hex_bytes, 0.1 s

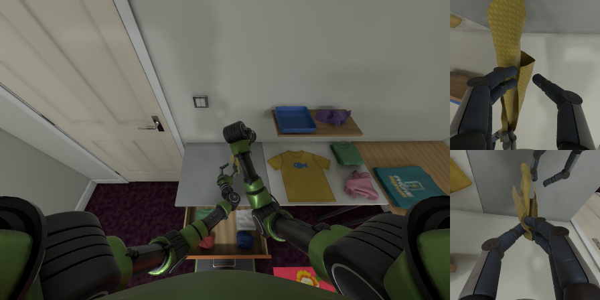R 86 644 481, -10 93 34, -96 0 -27, 0, tips 0 -5 147, 12 7 148, -12 6 147. L 35 823 453, 30 20 93, -95 0 30, 24, tips 0 21 146, 12 -20 146, -12 -20 146. Base. Head 0 55. Camera 1760, 0 82 57, 100 0 0

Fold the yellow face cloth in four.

800800800800800800FFA800800800800800800800800800800800800800800800D00800800800800800800800800800800800800800800
